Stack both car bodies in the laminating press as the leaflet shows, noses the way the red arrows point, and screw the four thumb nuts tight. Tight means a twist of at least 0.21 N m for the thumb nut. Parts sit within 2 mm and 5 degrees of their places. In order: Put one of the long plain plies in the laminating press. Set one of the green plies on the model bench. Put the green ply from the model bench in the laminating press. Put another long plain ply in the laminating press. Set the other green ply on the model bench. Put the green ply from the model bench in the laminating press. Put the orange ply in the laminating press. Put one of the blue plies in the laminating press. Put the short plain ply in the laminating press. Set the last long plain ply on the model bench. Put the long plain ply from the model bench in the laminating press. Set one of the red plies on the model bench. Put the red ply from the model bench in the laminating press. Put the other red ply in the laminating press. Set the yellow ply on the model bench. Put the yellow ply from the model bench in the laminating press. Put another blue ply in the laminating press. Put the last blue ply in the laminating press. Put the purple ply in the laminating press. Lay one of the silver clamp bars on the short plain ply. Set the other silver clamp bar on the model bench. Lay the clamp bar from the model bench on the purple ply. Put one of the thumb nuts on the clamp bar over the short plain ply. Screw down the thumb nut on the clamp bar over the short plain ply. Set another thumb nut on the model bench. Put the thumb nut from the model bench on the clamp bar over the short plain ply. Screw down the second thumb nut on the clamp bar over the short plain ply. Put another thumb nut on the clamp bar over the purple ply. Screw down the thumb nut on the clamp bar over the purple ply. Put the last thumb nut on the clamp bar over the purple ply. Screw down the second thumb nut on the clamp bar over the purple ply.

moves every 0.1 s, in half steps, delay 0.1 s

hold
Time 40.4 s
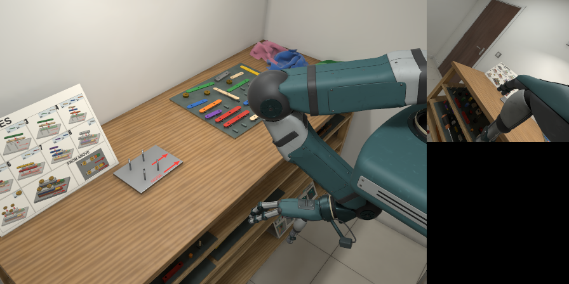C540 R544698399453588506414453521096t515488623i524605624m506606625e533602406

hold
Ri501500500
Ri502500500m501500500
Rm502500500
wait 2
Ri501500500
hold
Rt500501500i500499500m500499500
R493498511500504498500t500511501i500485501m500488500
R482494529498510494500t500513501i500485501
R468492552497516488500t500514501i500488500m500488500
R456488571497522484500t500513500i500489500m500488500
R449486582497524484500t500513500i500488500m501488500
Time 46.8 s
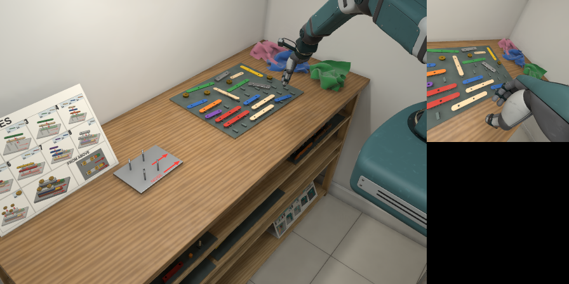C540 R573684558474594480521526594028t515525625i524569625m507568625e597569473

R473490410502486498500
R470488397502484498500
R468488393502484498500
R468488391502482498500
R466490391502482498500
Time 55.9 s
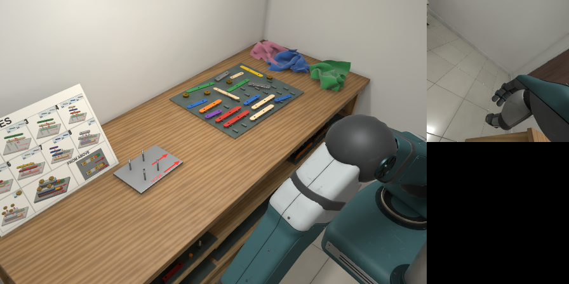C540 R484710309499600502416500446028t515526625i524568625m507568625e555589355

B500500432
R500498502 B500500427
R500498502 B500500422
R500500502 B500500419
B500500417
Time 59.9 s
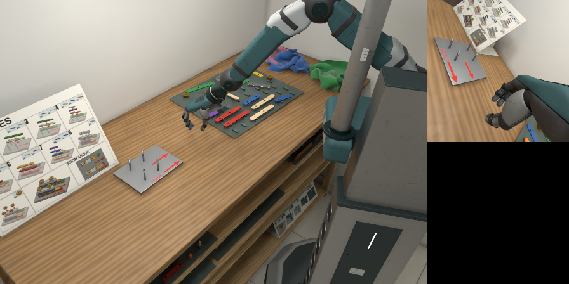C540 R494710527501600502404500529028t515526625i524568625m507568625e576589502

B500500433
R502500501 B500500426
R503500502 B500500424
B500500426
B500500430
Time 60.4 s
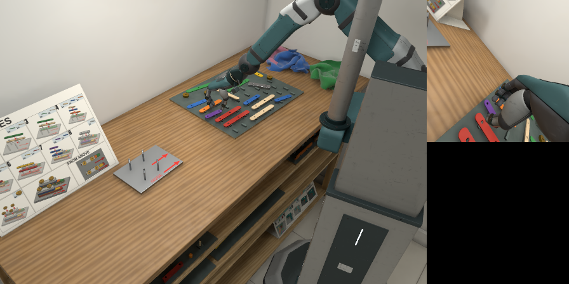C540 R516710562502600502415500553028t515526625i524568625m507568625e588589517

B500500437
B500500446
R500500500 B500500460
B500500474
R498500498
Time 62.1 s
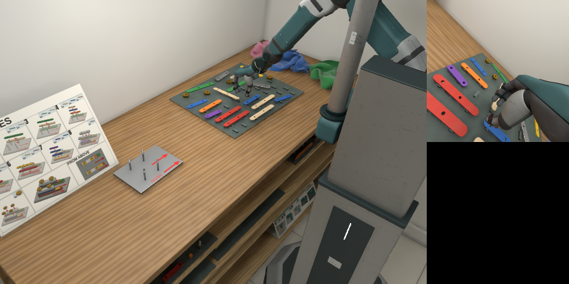C540 R538710581502600502427500568028t515526625i524568625m507568625e599588525

R571502482500508500500
R571502482500508500500
R561500484500506500500
R545500489500504500500
R526500495
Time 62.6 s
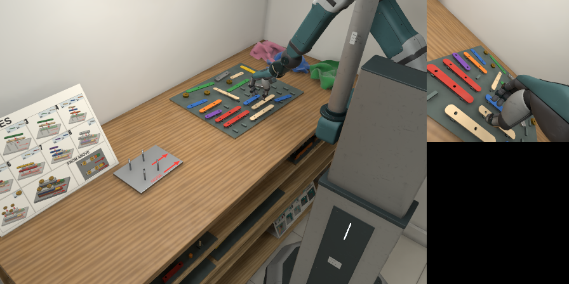C540 R556710576501600502431499573028t515526625i524568625m507568625e606580524

R511502498498502498500
hold
hold
R496512491500498500500
R492528480500496500500
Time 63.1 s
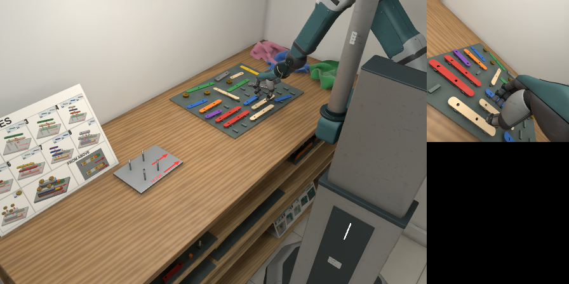C540 R558710575502600502432500573028t515526625i524568625m507568625e606580524

R490542469500494500500
R490546469502492500500
R493544476
R495538485
R497534493
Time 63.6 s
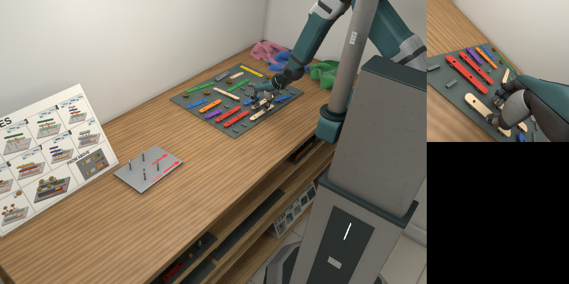C540 R556720569502600502428500570028t515526625i524568625m507568625e601586525

R500528498500500500500
R500518498
R500506500
hold
hold
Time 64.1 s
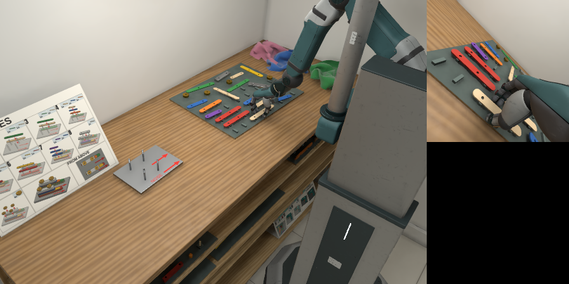C540 R555726568502600502428500570028t515526625i524568625m507568625e599591527

Rt500506500i500495500m500495500
hold
Rt500506500i500495500m500495500
Rt500505500i500495500m500495500
Rt500500499i500494500m500499500
Rt500508497i499496498m500497498
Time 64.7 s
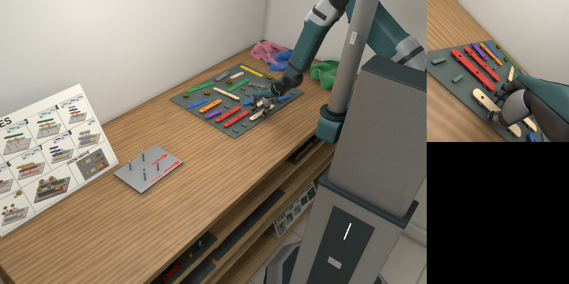C540 R555726568502600502428500570017t515531625i524563626m507563626e599591527

Rt501517494i499494497m499493496
Rt502524492i498492497m499491496
Rt503522493
R500498500t502520493i499491497m500491496
R500488500i499489496m500490496
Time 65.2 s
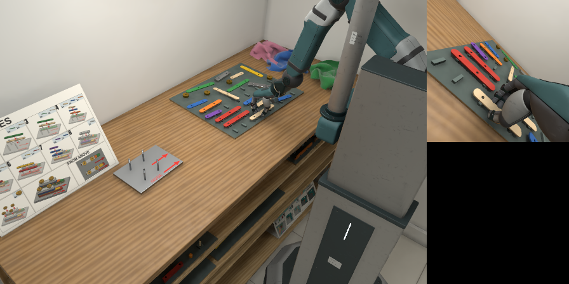C540 R555726568502600502428500570014t515533624i523563626m506562625e599591527

R500476500
R500454500
R493438503
R462442514500496500500
R431458526500492500500
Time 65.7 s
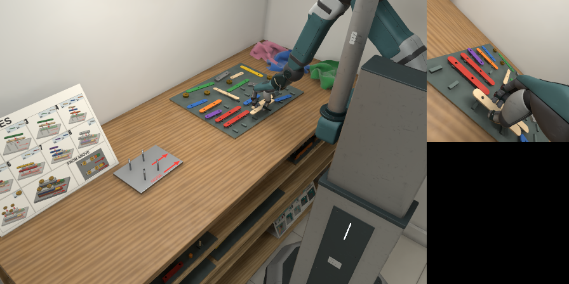C540 R555717569502600502428500570014t515533624i524562625m507562625e602584524

R409474534500492500500
R403482535500492500500
R405486535500492500500
R411486532502494500500
R427488527502496502500
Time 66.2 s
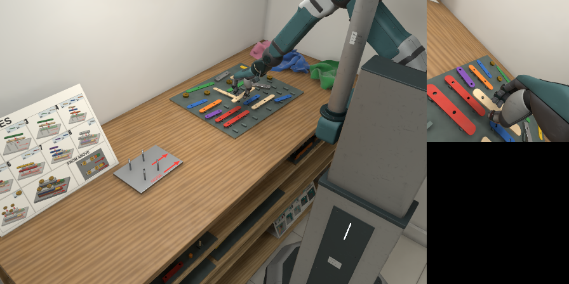C540 R531710578502600502423500564014t515533624i524562625m507562625e595590524

R445492519502496502500
R469496510
hold
hold
hold
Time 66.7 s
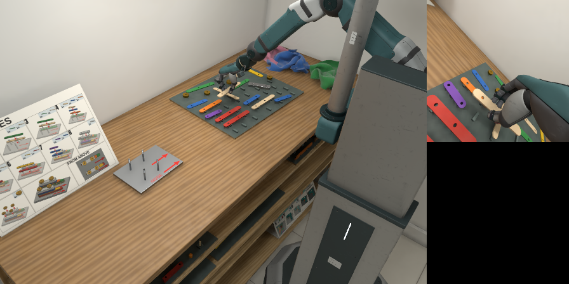C540 R521708582502600503422499562014t515533624i524562625m507562625e593594524

B498500500
B493500500
B484500499
B475500499
B467500499
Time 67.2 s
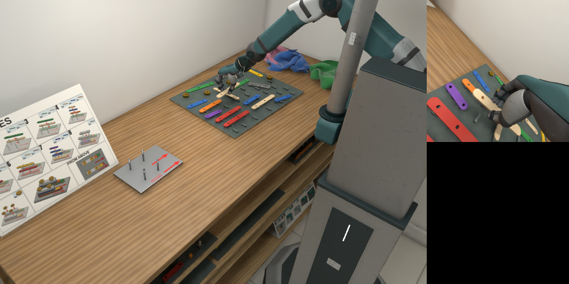C540 R520708580501600503422499563014t515533624i524562625m507562625e591594522

B460500499
Rt503520493i498491497 B453500498
B447500498
B441500498
B436500498
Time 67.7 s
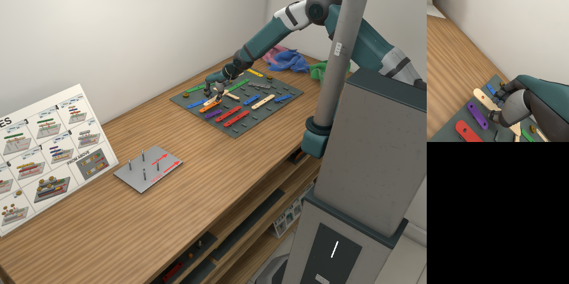C540 R506708564501600503422499563014t516533624i524562625m507562625e577594505

B432500497
B430500497
B427500497
B426500497
B427500497
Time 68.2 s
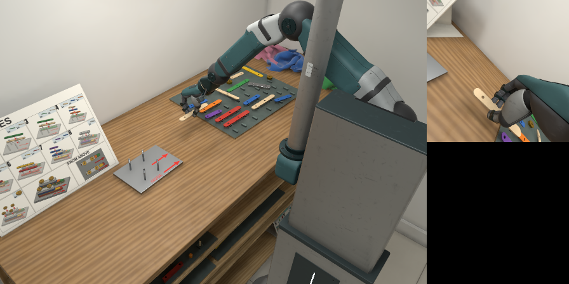C540 R481708535501600503423499564014t516533624i523562625m507562625e550594472

B428500497
B430500497
B433500497
B438500498
B443500498
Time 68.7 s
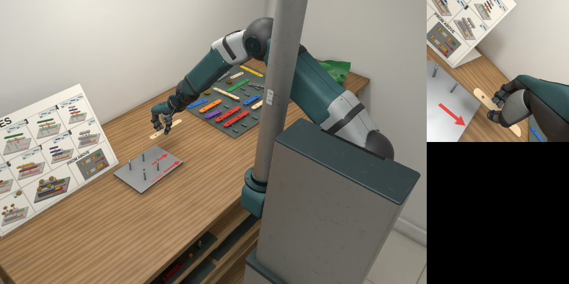C540 R460708510501600503423499564014t516533624i523562625m507562625e531594451

B449500498
B456500498
B463500499
B471500499
B479500499
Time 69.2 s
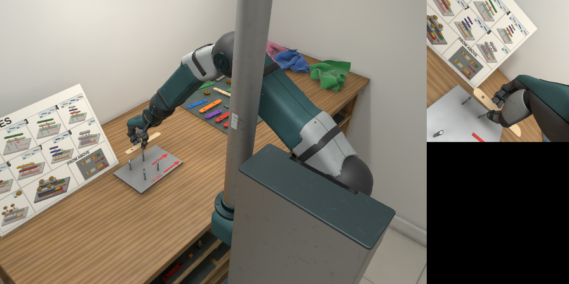C540 R444708492502600503424499565014t516533624i523562625m507562625e514594432

B487500500
hold
hold
hold
hold
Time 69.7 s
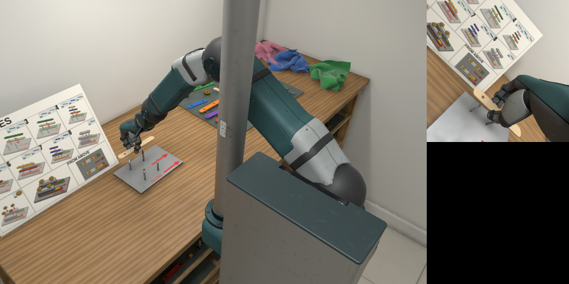C540 R441708487501600503424499565014t516533624i523562625m507562625e510594427

hold
R505508505504496499500
R512518512507494497500
R510524510
R505522505504496499500
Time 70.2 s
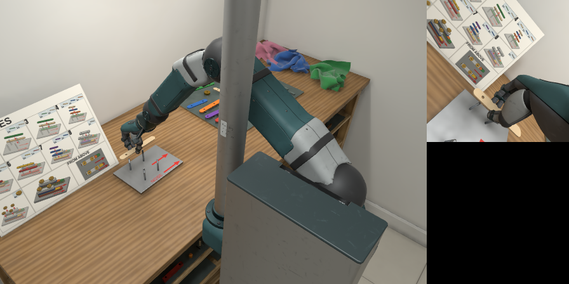C540 R442711489503600506422498563014t516533624i523562625m507562625e510596428

R502514500
hold
R500500500
R502500500
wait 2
R502502500
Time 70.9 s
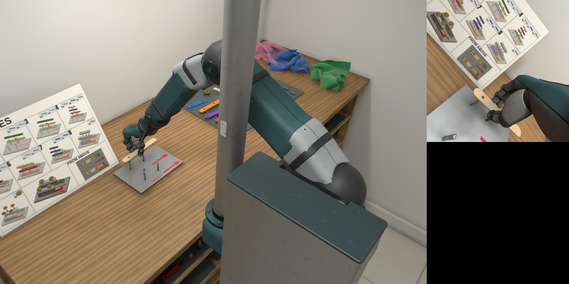C540 R443713489503600507421498562014t516533624i523562625m507562625e510597429

R502504502
R502506502
R500506500t501519494i499490497
R500504500
R498502500
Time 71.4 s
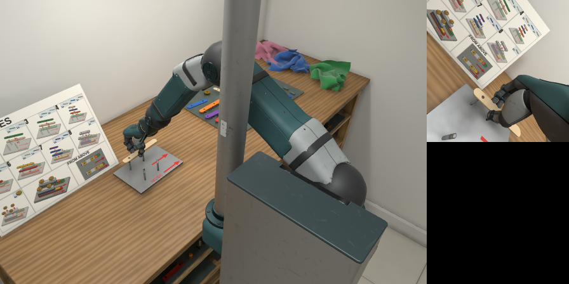C540 R443715490503600507421498562015t515532624i524562625m507562625e510598429

R500502500
R502502498
R502502498
hold
R500502500
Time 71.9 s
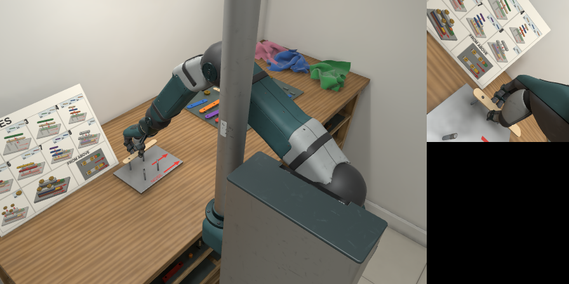C540 R443715490503600507421498562014t515533624i524562625m507562625e510598429

R500504500
hold
hold
hold
R500504498
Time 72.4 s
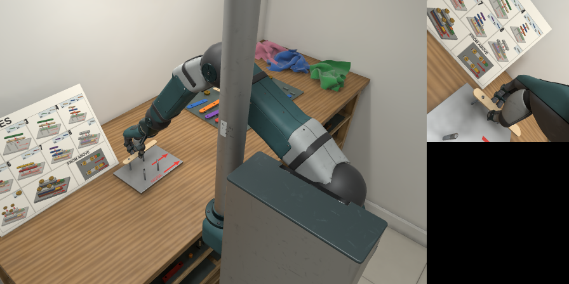C540 R443716490503600507421498562015t515533624i524562625m507562625e509599430

R500510498
R500512498
R500510500
R500508500
R502508498
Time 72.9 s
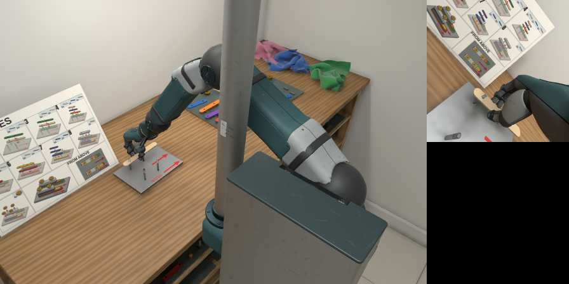C540 R443718490503600507421498562014t515533624i524562625m507562625e509601430

R502506498
R500504500
R500502500
Rt503519493
hold
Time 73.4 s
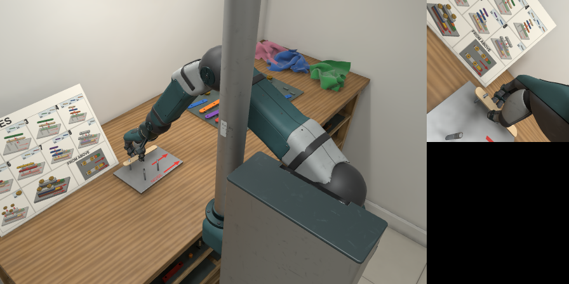C540 R443719490503600507421498562014t515533624i524562625m507562625e508601430

hold
R502500500
R502502502
hold
R500502502
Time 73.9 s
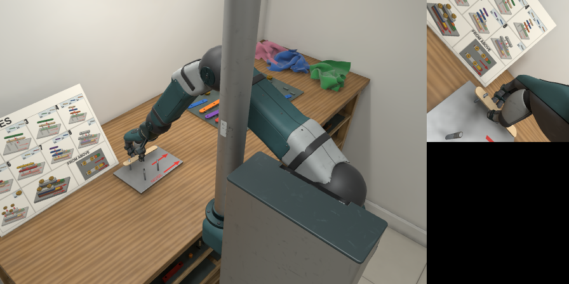C540 R443719490503600507421498562014t516533624i524562625m507562625e509601430

R498500500
hold
R500498498
R501498496
R503500496
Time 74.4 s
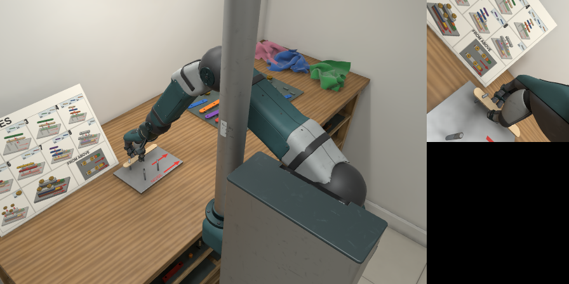C540 R443720490503600507421498562014t516533624i524562625m507562625e508601431

hold
R504500501
hold
R502500500
R500502500
Rt501519493
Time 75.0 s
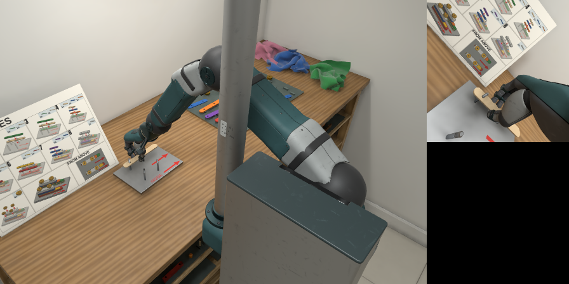C540 R443720490503600507421498562014t516533624i524562625m507562625e508601431

hold
hold
R500506500
R502512500
R502516500
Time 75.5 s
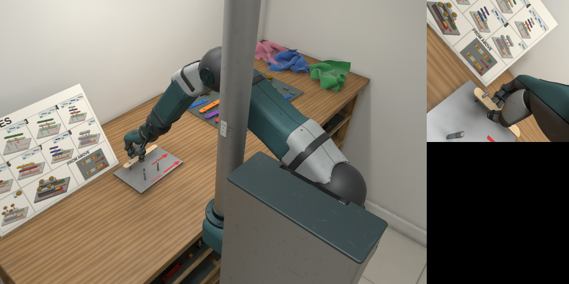C540 R443721490503600507421498562014t516533624i524562625m507562625e508602431

R502516500
R500518500
R500516500
R500510500
R500506500
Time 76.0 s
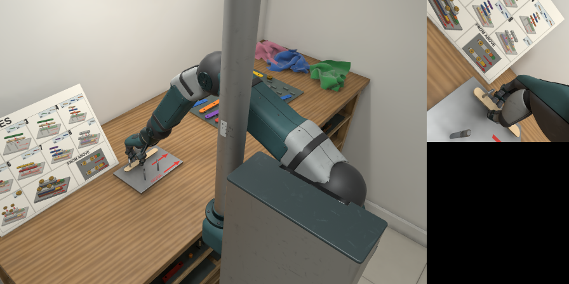C540 R443725490503600507421498562014t516533624i524562625m507562625e507605432

hold
hold
hold
Rt500510497i499495498m499495498
Rt501500500i500499500m500499500
Rt500498500i500502500m500502500
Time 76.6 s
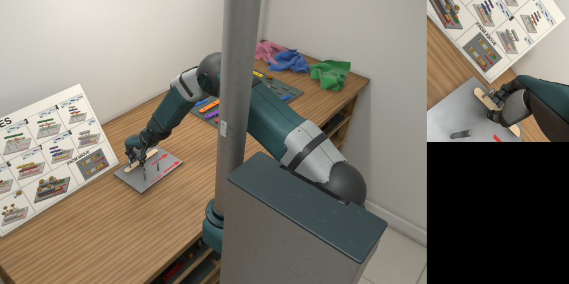C540 R443725490503600507421498562016t516532624i524563625m507563625e507606432

Rt500496500i500504500m500504500
Rt500495500i500506500m500506500
Rt499495500i500504500
Rm500502500
hold
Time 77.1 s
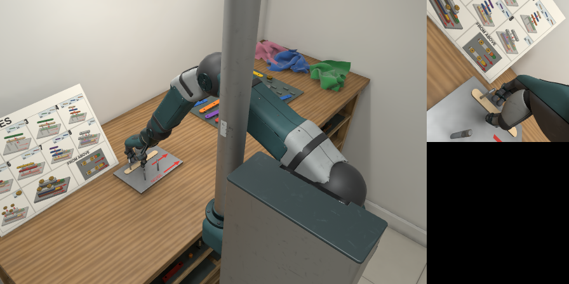C540 R443725490503600507421498562028t515525624i524569625m507569626e507606432

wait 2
R502490500
R502472500
R500452500
R500436498
R500436498
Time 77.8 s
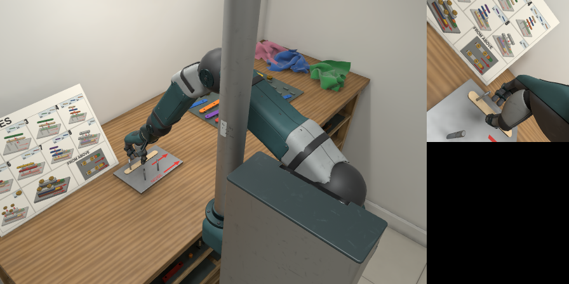C540 R443720490503600508421498562029t515525624i524569625m507569625e508602431

R500442500
R502462500
R500482500
R500496500
hold
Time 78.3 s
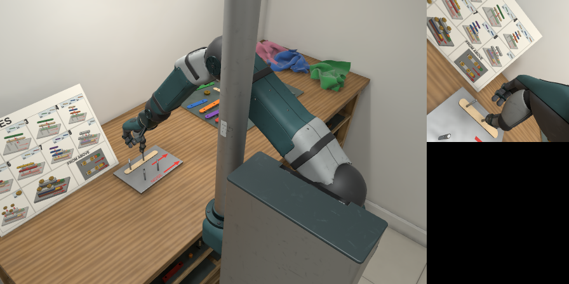C540 R443708490503600507421498562029t515525624i524569625m507569625e511594428

hold
Rt500499500i500502500m500499499
Rt499492501i498511502m499491494
Rt500478502i497524502m498479477
Rt501472500i494530499m499478462
Rt501473497i495523496m499488462
